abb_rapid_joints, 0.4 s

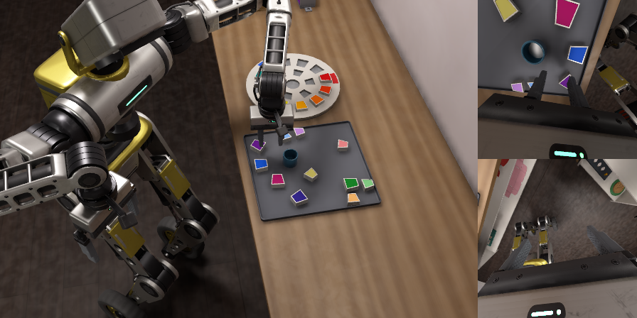R joints -4 113 34 128 -54 97 -132, 280 -291 292, 0 0 -100, 0 -100 0, 110. L joints 104 61 -119 128 -95 73 10, 336 234 63, 0 1 -100, -83 -56 -1, 41. Torso joints 376. Base. Camera 779 -609 1172, -34 52 -78, 85 52 -3
T_ROB_R: MoveAbsJ [-4.5,113.2,34.3,127.6,-53.9,96.8,-132.0], vmax, fine, tool0;
T_ROB_R: g_MoveTo 110.0;
T_ROB_L: MoveAbsJ [104.1,61.4,-118.9,128.3,-95.3,73.4,9.9], vmax, fine, tool0;
T_ROB_L: g_MoveTo 41.3;
Set_torso [375.7];
Set_base [0.0,0.0,0.0];

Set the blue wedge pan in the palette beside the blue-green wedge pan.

T_ROB_R: MoveAbsJ [-4.4,113.3,34.5,127.4,-53.6,97.0,-132.0], vmax, fine, tool0;
T_ROB_L: MoveAbsJ [102.5,50.4,-117.4,127.5,-94.7,71.2,23.5], vmax, fine, tool0;
Set_torso [374.4];
